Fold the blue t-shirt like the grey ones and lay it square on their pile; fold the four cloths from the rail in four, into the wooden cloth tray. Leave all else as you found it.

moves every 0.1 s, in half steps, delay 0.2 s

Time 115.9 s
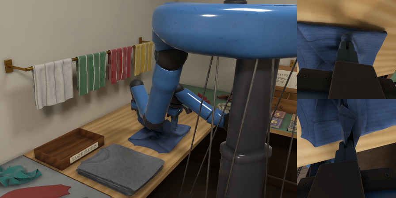C519 R543664605502598520553482583004e606633552 L496664636510593535551465579004e512625541

R487512480 L485512478507500493500
R483516475500502497500 L483518472509500495500
R483520472500502494500 L481520471509500495500
R484522474 L483524472509502492500
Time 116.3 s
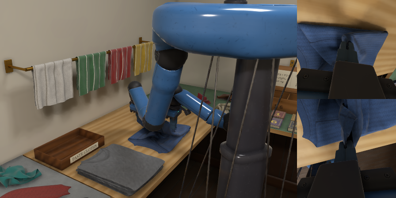C519 R541666602503598520553482583004e605633551 L495666634513592537550462578004e512627537

R485524475500500497500 L484524474509502492500
R485526475500502494500 L484526474509500495500
R484528477500502494500 L484528477509500495500
R485530478500502494500 L485530475509500495500
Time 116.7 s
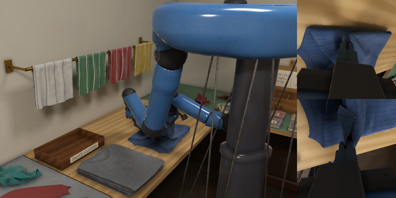C519 R538671597506598520553480582004e604633550 L491671628518589543548454575004e512630530

R487532480500500494500 L485530478507500496500
R488532481500500494500 L488534481507500496500
R489536483 L491536484
R492536486 L493536487
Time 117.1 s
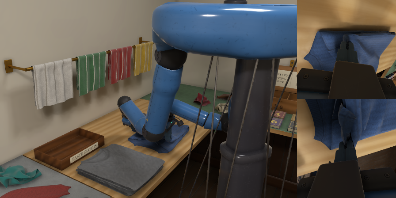C519 R534678592511597521553477582004e601632550 L487678622521585548547448572004e512632523

R496530490 L495530491
R497522494 L497522494501498499500
R499512499 L499512496
L499502499500500500500
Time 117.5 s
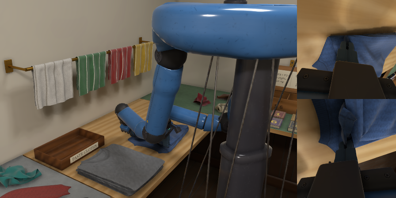C519 R533686589513597521552476582004e600632549 L486685620522584550546446570004e512632521

R500500500 L500500500
hold
hold
hold
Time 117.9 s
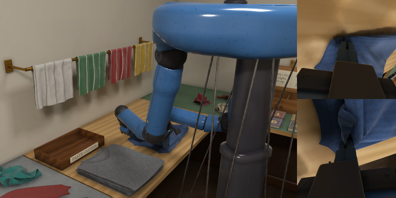C519 R532687588513597520553476582004e600632549 L485687619522584550545446571004e512632521

hold
R499498499
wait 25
R500500497 L497500497497500503500
R500500494497500500500 L496500496491500505500
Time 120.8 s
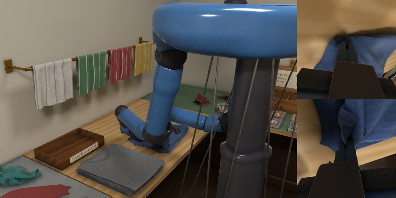C519 R532687588513597520553476582004e600632549 L485687619522584550545446571004e512632521

R499500490496500501500 L495500494484500506500
R500500489494500503500 L495502491480502508500
R499502487494500503500 L493502490480502511500
R499500487494502503500 L493500490480500511500
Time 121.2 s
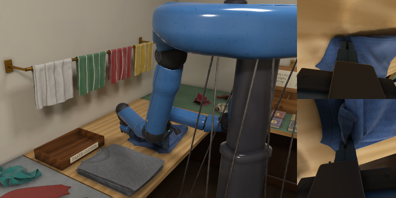C519 R532687587512598518553478582004e600632549 L485687618519588543548453574004e512632522

R499500490 L493500490483500508500
R500500494497500503500 L495502491487500507500
R499500496
hold
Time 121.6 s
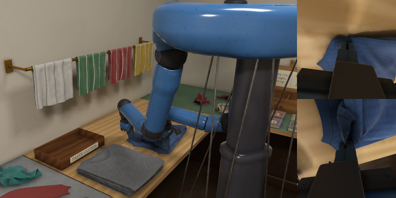C519 R532687585510598515554482582004e601632548 L483687616513594531551467579004e511631526

hold
hold
R500500500500500500540 L499502499493502501540
R500500500499500501540 L500502497487502504540
R501500499497500503540 L500502497483502505540
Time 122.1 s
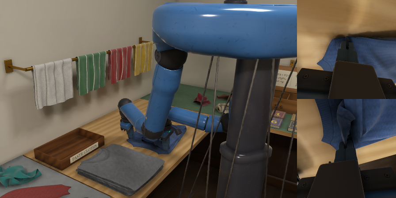C519 R532687584510599514554483583004e601632548 L483687616512595530551469580004e511630527

R500502497496500501534 L499502499480502505535
L499500499483500505500
R500500500499498501500 L500502497486500505500
hold
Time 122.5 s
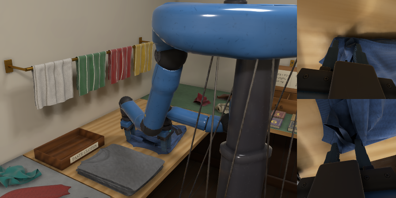C519 R532688584509599512554485583043e602633548 L483688615510598518554480582042e510628532

L500498500
hold
hold
hold
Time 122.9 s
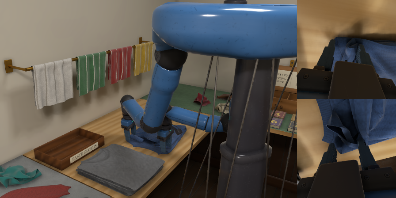C519 R532688584508599512553486583048e602633548 L483688615507599511554486583048e510627535

hold
R497504500503502497500 L501504501503500497500
R496506501506502497500 L503506500506500495500
R496506501507500496500 L501508499509500495500
R496506501507500496500 L501506499507500496500
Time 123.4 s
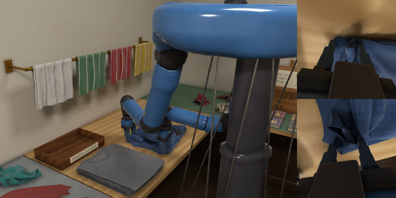C519 R532688584509599513554484583048e601632548 L483688615509599513554485583048e509627535

L501504499504500496500
R500502500
hold
hold
